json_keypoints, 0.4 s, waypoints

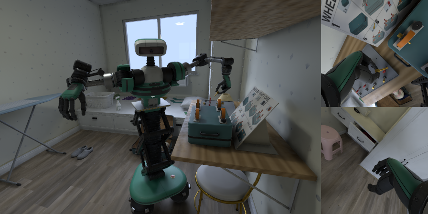R 423 -490 1116, 1 1 -100, 82 -57 0, 42, tips 15 18 125, 21 75 125, 4 76 125, -12 76 122, -28 78 109. L 276 436 1077, -58 -30 -76, -55 -54 64, 2, tips 16 -33 124, 17 -57 126, 6 -45 63, -10 -43 56, -22 -42 51. Base. Camera 1138 -413 1336, -88 38 -30, 41 91 -4
{"right": {"points": [421.8, -491.0, 1236.5, 397.2, -472.3, 1116.4, 448.2, -507.7, 1116.5], "thumb": [15.0, 18.3, 124.5], "index": [21.0, 74.8, 124.8], "middle": [4.1, 75.8, 125.0], "ring": [-12.4, 76.3, 121.8], "little": [-27.6, 77.8, 109.1]}, "left": {"points": [345.6, 472.7, 1168.4, 270.2, 430.2, 1084.5, 282.3, 442.3, 1070.4], "thumb": [16.1, -33.5, 124.2], "index": [17.0, -56.7, 125.7], "middle": [6.3, -44.6, 62.7], "ring": [-10.1, -43.4, 55.6], "little": [-22.1, -42.2, 50.5]}, "base": [0.0, 0.0, 0.000]}

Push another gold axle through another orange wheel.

{"right": {"points": [421.7, -490.9, 1236.4, 397.1, -472.3, 1116.3, 448.1, -507.7, 1116.4], "thumb": [15.0, 18.7, 123.8], "index": [21.0, 75.0, 124.8], "middle": [4.1, 75.9, 125.0], "ring": [-12.5, 76.5, 121.7], "little": [-27.5, 77.6, 109.1]}, "left": {"points": [400.3, 444.6, 1187.9, 329.8, 404.6, 1098.8, 344.8, 410.9, 1086.5], "thumb": [18.1, -47.5, 120.0], "index": [18.9, -42.3, 119.9], "middle": [6.2, -44.3, 63.5], "ring": [-10.3, -43.7, 55.5], "little": [-21.7, -42.2, 50.5]}, "base": [0.1, 0.1, 0.000]}
